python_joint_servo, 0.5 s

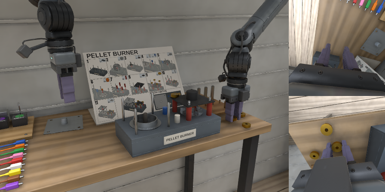R joints 56 56 -124 110 -31 -36 -53, 213 -293 27, 0 0 -100, -6 100 0, 29. L joints 81 62 -122 132 -60 -29 70, 258 279 187, 0 0 -100, 99 12 0, 36. Torso joints 664. Base. Camera -367 312 373, 88 -37 -31, -40 -92 -3
right.servo_j([0.970, 0.976, -2.166, 1.920, -0.546, -0.631, -0.932])
right.gripper.move(0.029)
left.servo_j([1.408, 1.090, -2.129, 2.301, -1.054, -0.507, 1.217])
left.gripper.move(0.036)
torso.move(0.664)
base.move(0.000, 0.000, 0.000)

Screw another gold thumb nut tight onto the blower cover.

right.servo_j([1.091, 0.970, -2.178, 2.096, -0.720, -0.691, -1.392])
right.gripper.move(0.020)
left.servo_j([1.409, 1.090, -2.129, 2.302, -1.056, -0.506, 1.219])
